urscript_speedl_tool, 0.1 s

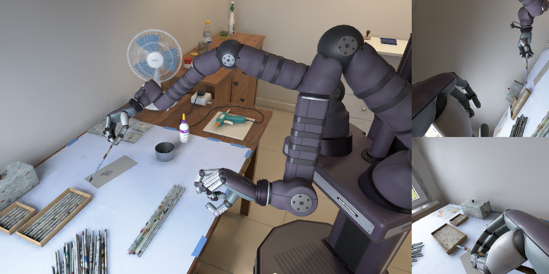R -330 615 892, -3 61 -79, -100 -5 -1, 0, tips 14 36 139, 21 46 141, 4 44 141, -13 43 136, -27 45 120. L -7 559 539, -81 57 -9, 55 71 -44, 16, tips 15 -19 122, 16 -64 122, 7 -35 79, -9 -32 70, -22 -32 62. Camera 739, 1 56 83, 100 -1 0

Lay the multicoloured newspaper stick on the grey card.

speedl(in_tool([-0.065, 0.002, 0.061, 0.04, 0.03, -0.04]), a=5) # right
rq_move(255) # right
set_thumb([0.000, 0.000, 0.000]) # right
set_index([0.000, 0.000, 0.000]) # right
set_middle([0.000, 0.000, 0.000]) # right
set_ring([0.000, 0.000, 0.000]) # right
set_little([0.000, 0.000, 0.000]) # right
speedl(in_tool([0.000, 0.000, 0.000, 0.00, 0.00, 0.00]), a=5) # left
rq_move(219) # left
set_thumb([0.000, 0.000, 0.000]) # left
set_index([0.000, 0.000, 0.000]) # left
set_middle([0.000, 0.000, 0.000]) # left
set_ring([0.000, 0.000, 0.000]) # left
set_little([0.000, 0.000, 0.000]) # left
